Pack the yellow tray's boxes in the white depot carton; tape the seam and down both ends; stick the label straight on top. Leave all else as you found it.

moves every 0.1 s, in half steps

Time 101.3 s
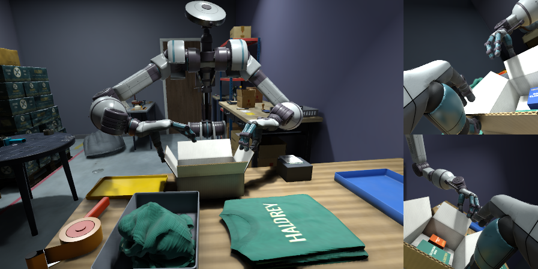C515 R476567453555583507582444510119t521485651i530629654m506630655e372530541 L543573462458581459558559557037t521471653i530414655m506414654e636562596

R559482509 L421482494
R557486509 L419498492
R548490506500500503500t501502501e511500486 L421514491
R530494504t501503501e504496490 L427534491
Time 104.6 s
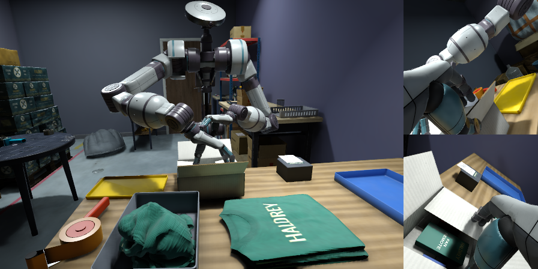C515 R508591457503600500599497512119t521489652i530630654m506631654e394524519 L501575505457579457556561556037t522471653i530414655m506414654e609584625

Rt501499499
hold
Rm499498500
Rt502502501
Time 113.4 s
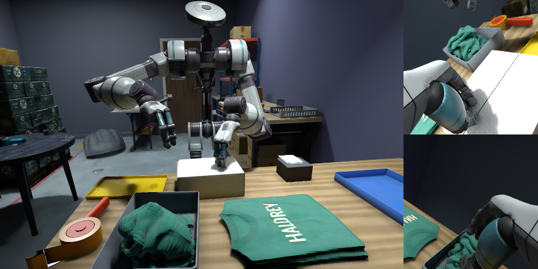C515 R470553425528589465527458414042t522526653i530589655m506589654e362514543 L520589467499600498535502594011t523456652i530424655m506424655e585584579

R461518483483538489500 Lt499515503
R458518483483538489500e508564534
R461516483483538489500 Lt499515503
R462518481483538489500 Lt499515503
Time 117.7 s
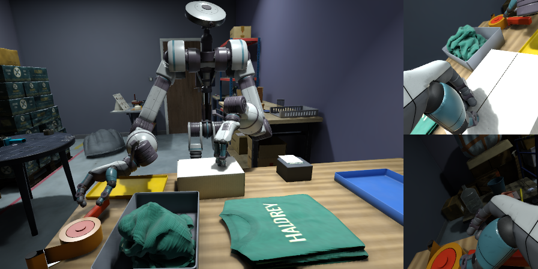C515 R407597409492550414400500509042t522526653i530589655m506589654e406575562 L520589467500600499536501593012t522457653i530426654m506425655e585583578

R499516499 Lt502496500
R500534497 Lt502497500
R500552497
R499558496t500501500e513504499 Li501498501
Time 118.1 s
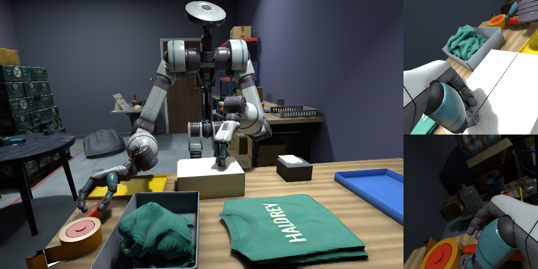C515 R407603409492550414400500509042t522526653i530589655m506589654e408576563 L520589467500600499536501593011t522457653i530426654m506425655e585583578

R497554497t500505500i500496500m500497500e510502499 Lt501498500
R497544497500502500500t500506500i500495500m500496500e509502497
R501530499t500505500i500495500m500496500 Lt501499500
Rt500505500i500495500m500496500 Li500498500
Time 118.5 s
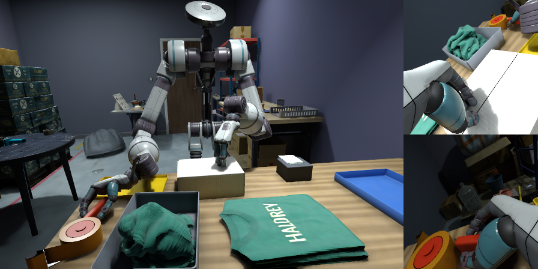C515 R406611409491550414401500510031t522532653i530584655m506585654e409577562 L520589467500600499535501593012t522457653i530425655m506425655e585583578

R500502497t500504500i500495500m500496500
Rt500504500i500495500m500496500 Lt500500499
Rt500504500i500501500m500496500 Li499498501
Rt499504500m500496500
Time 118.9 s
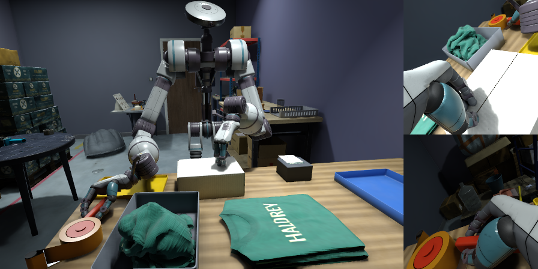C515 R406611409491550414401500510022t522537653i530581655m506580654e410577562 L520589467500600499536501593012t522458652i530425655m506425655e585583578

Rt499504500m500496500 Lt500500501
Rt500505500m500501500
Rt501507498i500495499m500498499 Lt501501501
Rt502517494i500488497m500494498 Li500497500
R500504497t503526490i500482494m500489496
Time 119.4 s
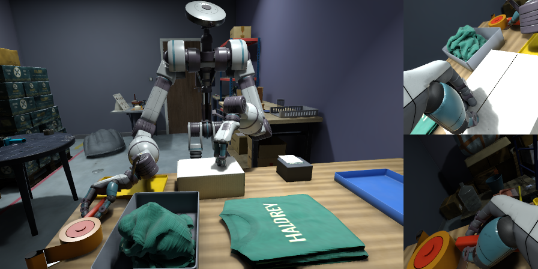C515 R406611409491550414401500510017t522542653i530580654m506580654e410577562 L520589467499600499536501593012t521458653i529425655m506425655e585583578

Rt503527489i500483494m501489495
Ri500483495m501488496 Lt501502501i501497501
Li501498501
hold
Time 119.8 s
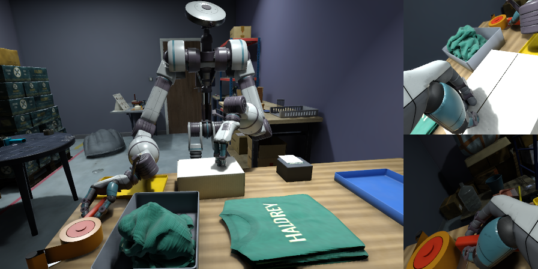C515 R406611409491550414401500510016t522542652i530578654m506579654e410577562 L520589467500600499535501593013t522458653i530424655m506425655e585583578

Ri499483494
R501500499 Lt500503501
Lt500503500
hold
Li500499500
Lt500503501
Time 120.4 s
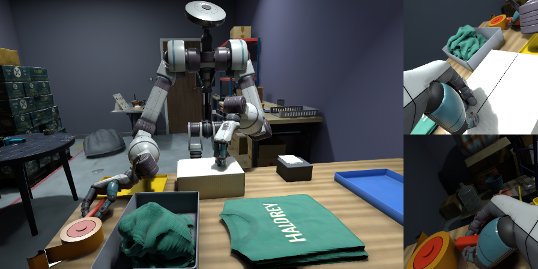C515 R407611409491550414401500510016t522542652i530578654m506579654e410577562 L520589467500600499535501594014t522459653i530424655m506425655e585583578

R497498497501496501500
R486488494507486504500
R476474493516476507500
R469464491518468510500 Li499499501
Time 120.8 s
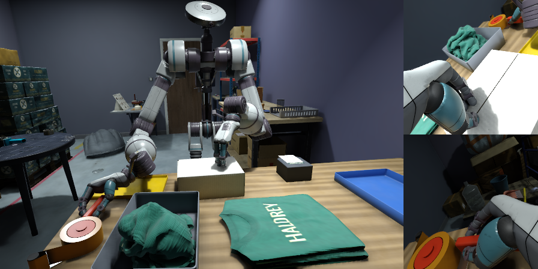C515 R404608408496554416400497502016t521542653i530578654m506579654e404575563 L520589467499600499535501593014t522459653i530424654m506425655e585583578

R470460490521464510500
R470462490520464511500e411448504 Lt500503501
R472460488520464511500
R473464487520464514500
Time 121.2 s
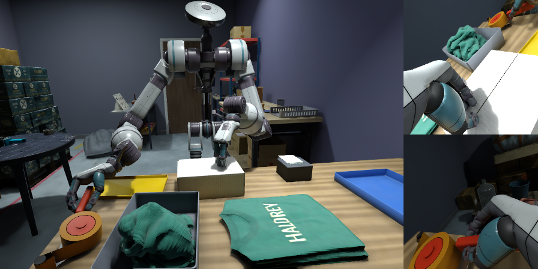C515 R399601407510565425403490478016t521542653i530578654m506578654e388565564 L520589467499600499536501593014t521459653i529425655m506425655e585583578

R475464483520464514500
R478464480517464514500
R479466479515464516500 Li501498500
R480466480514462517500 Lt500504501
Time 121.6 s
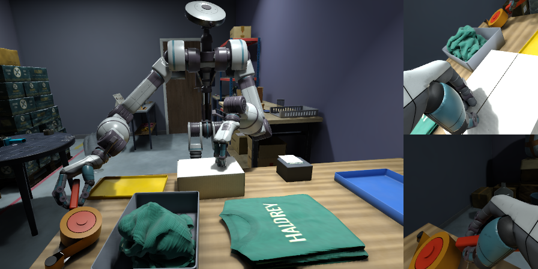C515 R395594404519575437413483454016t521541653i530578654m506578654e376554561 L520589467499600499536501593014t521459653i529425655m506425655e585583578

R482466479514462517500e446428480
R485466479513464518500e455428477
R487468476511464520500e463434474
R490470476511464520500e470440476
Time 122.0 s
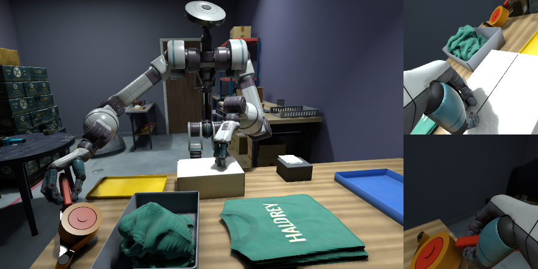C515 R393588400522583449430477433016t521541653i530577654m506578654e368541557 L520589467500600499535501594014t522459653i530425654m506425655e585583578

R493472476508464520500e475444474
R493470476507464521500 Lt500504502
R495472477507464521500
R497474477504466521500 Li500499501
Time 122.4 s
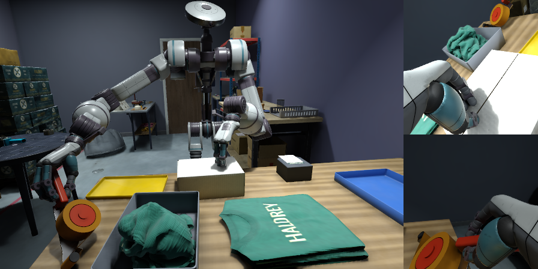C515 R391583396520589459452472417016t521541653i530577654m506578654e364530552 L520589467500600499535501594014t522459654i530424654m506425655e585583578

R502476479503466523500
R506478480501464521500
R506476480501464521500
R504478482498464521500 Lt500505500
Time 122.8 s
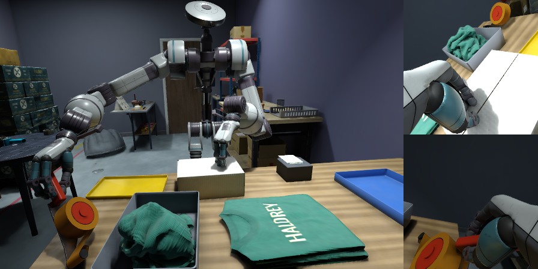C515 R392579392514592464479467408016t521541653i530577654m506578654e362522547 L520588467500600499535501594014t521459654i530425655m506425655e585583578

R507480484498466521500
R509482486496466521500 Li499499500
R510480487494464520500
R510482490493464521500 Lt500504501
